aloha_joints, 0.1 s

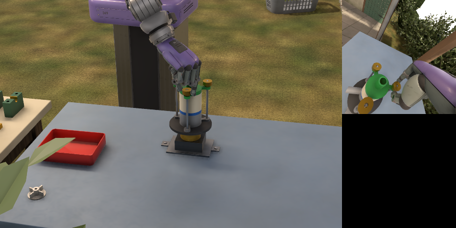R joints -29 90 136 27 -65 -50, 606 408 1001, -2 -1 -100, 30 95 -1, 8, tips 15 27 121, 15 68 123, 7 33 72, -8 28 66, -17 31 57. Torso joints 702. Base. Camera 1735 777 1561, -83 -30 -47, -33 94 -2
[-0.504, 1.573, 0.136, 0.478, -1.137, -0.864, 0.09, 0.015, 0.027, 0.121, 0.015, 0.068, 0.123, 0.007, 0.033, 0.072, -0.008, 0.028, 0.066, -0.017, 0.031, 0.057, 0.702, 0.000, 0.000, 0.000]

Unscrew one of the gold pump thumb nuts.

[-0.586, 1.574, 0.101, 0.118, -0.945, -0.193, 0.05, 0.015, 0.031, 0.122, 0.015, 0.064, 0.123, 0.006, 0.037, 0.087, -0.009, 0.031, 0.078, -0.018, 0.032, 0.071, 0.702, 0.000, 0.000, 0.000]
